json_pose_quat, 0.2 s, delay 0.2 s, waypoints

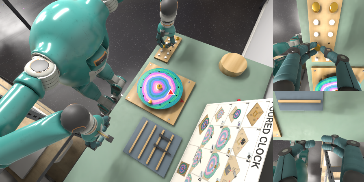R 382 -320 972, 1 1 -100, 0 -100 -1, 15, tips 0 -16 129, 12 15 130, -12 16 130. L 408 238 897, 0 0 -100, 99 -12 0, 7, tips 0 13 146, 12 -12 147, -12 -12 147. Base. Camera 605 -329 1594, -27 33 -90, 88 46 -10
{"right": {"position": [0.382, -0.320, 0.972], "rotation": [0.004, -1.000, 0.000, -0.005], "gripper": 0.015, "thumb": [0.000, -0.016, 0.129], "index": [0.012, 0.015, 0.130], "middle": [-0.012, 0.016, 0.130]}, "left": {"position": [0.408, 0.238, 0.897], "rotation": [0.001, -0.748, -0.664, 0.001], "gripper": 0.007, "thumb": [0.000, 0.013, 0.146], "index": [0.012, -0.012, 0.147], "middle": [-0.012, -0.012, 0.147]}, "base": [0.000, 0.000, 0.000]}

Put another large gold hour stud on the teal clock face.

{"right": {"position": [0.383, -0.320, 0.971], "rotation": [0.007, -1.000, 0.005, -0.005], "middle": [-0.012, 0.016, 0.131]}, "left": {"position": [0.458, 0.163, 0.915], "rotation": [0.004, -0.878, -0.478, 0.000], "gripper": 0.000, "thumb": [0.000, 0.004, 0.142], "index": [0.012, -0.006, 0.144], "middle": [-0.012, -0.006, 0.144]}}
